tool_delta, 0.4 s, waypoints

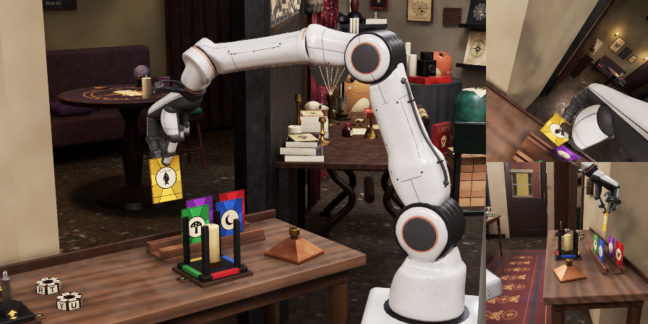R -196 426 1891, -4 100 3, -60 -4 80, 0, tips 24 64 172, 30 83 175, 4 79 172, -14 57 93, -31 56 84. Camera 664, 0 22 97, 100 1 0

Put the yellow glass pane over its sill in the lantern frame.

R499420463496502492500t503522489i500487496m502491496r500500501l500500500
